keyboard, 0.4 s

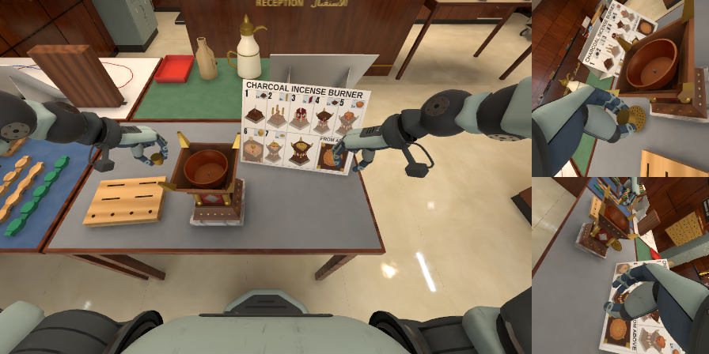R 193 388 302, 1 100 -1, -86 1 51, 26, tips 13 20 104, 20 58 105, 6 58 105, -8 34 55. L -283 418 347, -1 100 1, -65 0 -76, 20, tips 12 -22 104, 20 -56 105, 4 -55 105, -8 -36 47. Base. Head 0 55. Camera 657, 0 82 57, 100 0 0

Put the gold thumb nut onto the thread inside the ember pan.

R> d1 L> d101 r29 s3 e10 x15
